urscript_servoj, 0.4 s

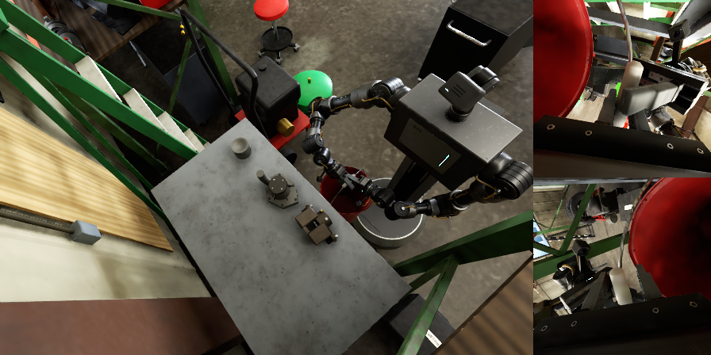R joints 21 46 -33 120 -70 6 -52, 347 -147 1034, -11 81 -57, 7 -57 -82, 45. L joints 0 -6 -32 106 -56 -30 -77, 317 -188 1041, 13 -96 -26, 4 -25 97, 19. Torso joints 920. Camera 792 135 2392, -11 -40 -91, -77 61 -18
servoj([0.3749, 0.8082, -0.5817, 2.0857, -1.2273, 0.0963, -0.9066]) # right
rq_move(150) # right
servoj([-0.0072, -0.0971, -0.5644, 1.8525, -0.9743, -0.5242, -1.3380]) # left
rq_move(210) # left
set_torso([0.920])

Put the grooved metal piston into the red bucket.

servoj([0.3789, 0.8397, -0.5633, 2.0975, -1.2306, 0.1304, -0.8991]) # right
servoj([-0.0077, -0.0966, -0.5652, 1.8551, -0.9735, -0.5263, -1.3392]) # left
rq_move(255) # left
